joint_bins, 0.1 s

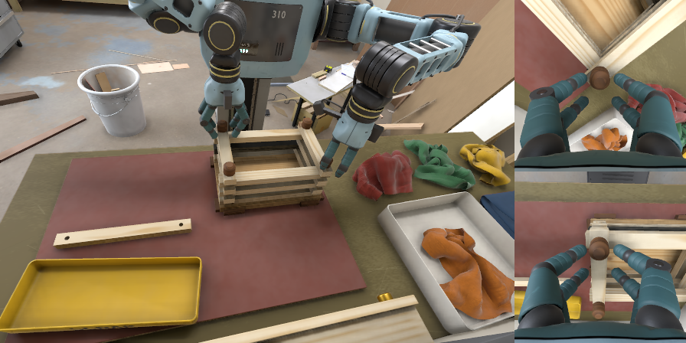R joints 144 34 -130 132 -57 62 160, 331 -115 164, 0 0 -100, -5 100 0, 33, tips 19 -25 131, 19 25 131, -19 24 131, -19 -24 131. L joints 100 40 -93 103 -81 91 -156, 458 128 163, 0 -1 -100, -76 65 0, 33, tips 18 25 131, 19 -25 131, -19 -24 131, -19 24 131. Torso joints 662. Base. Camera 790 -162 551, -62 20 -76, 17 98 12

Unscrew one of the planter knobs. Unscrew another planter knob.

128 128 128 128 128 128 128 61 128 133 128 128 122 128 128 124 128 128 133 128 128 128 128 128 128 128 128 60 128 123 128 128 133 128 128 133 129 128 123 128 128 128 128 128
